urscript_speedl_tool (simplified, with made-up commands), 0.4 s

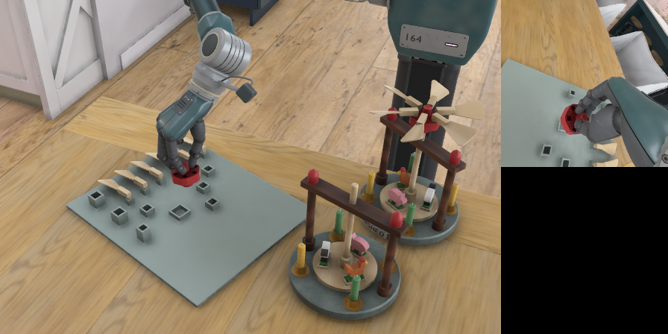R -124 726 935, 1 100 0, -84 0 -54, 8, tips 15 35 124, 24 56 126, 7 59 125, -10 40 63, -21 39 57. Base. Camera 869, 0 62 79, 100 0 0

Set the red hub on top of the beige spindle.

speedl(in_tool([0.137, -0.078, -0.160, 0.01, -0.02, -0.53]), a=5)
rq_move(255)
set_thumb([-0.001, 0.004, 0.000])
set_index([0.000, 0.000, 0.000])
set_middle([-0.002, -0.003, -0.002])
set_ring([0.000, 0.001, -0.006])
set_little([0.001, 0.003, -0.006])
set_base([0.000, 0.000, 0.000])
